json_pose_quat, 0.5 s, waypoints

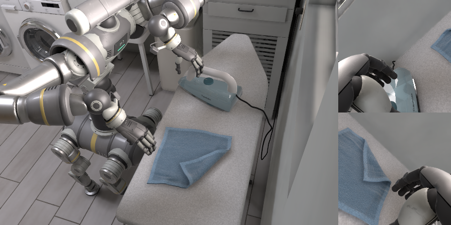R 522 -335 1021, 3 1 -100, 99 15 3, 61, tips 13 4 105, 18 76 106, 3 78 105, -10 78 102, -23 82 89. L 524 3 1059, 3 1 -100, -99 -14 -3, 61, tips 13 -4 105, 18 -76 106, 3 -78 105, -10 -78 102, -23 -82 89. Camera 955 -814 1784, -39 59 -71, 88 47 -9
{"right": {"position": [0.522, -0.335, 1.021], "rotation": [0.008, 0.653, 0.757, 0.011], "gripper": 0.061, "thumb": [0.013, 0.004, 0.105], "index": [0.018, 0.076, 0.106], "middle": [0.003, 0.078, 0.105], "ring": [-0.010, 0.078, 0.102], "little": [-0.023, 0.082, 0.089]}, "left": {"position": [0.524, 0.003, 1.059], "rotation": [0.014, -0.756, 0.655, -0.009], "gripper": 0.061, "thumb": [0.013, -0.004, 0.105], "index": [0.018, -0.076, 0.106], "middle": [0.003, -0.078, 0.105], "ring": [-0.010, -0.078, 0.102], "little": [-0.023, -0.082, 0.089]}}

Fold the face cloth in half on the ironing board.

{"right": {"position": [0.543, -0.365, 0.981], "rotation": [0.014, 0.626, 0.780, 0.018], "gripper": 0.044, "thumb": [0.013, 0.011, 0.104], "index": [0.018, 0.067, 0.105], "middle": [0.003, 0.068, 0.105], "ring": [-0.010, 0.068, 0.102], "little": [-0.023, 0.069, 0.091]}, "left": {"position": [0.501, -0.096, 0.995], "rotation": [0.017, -0.781, 0.624, -0.013], "gripper": 0.044, "thumb": [0.013, -0.011, 0.104], "index": [0.018, -0.067, 0.105], "middle": [0.004, -0.068, 0.105], "ring": [-0.010, -0.067, 0.102], "little": [-0.023, -0.069, 0.091]}}
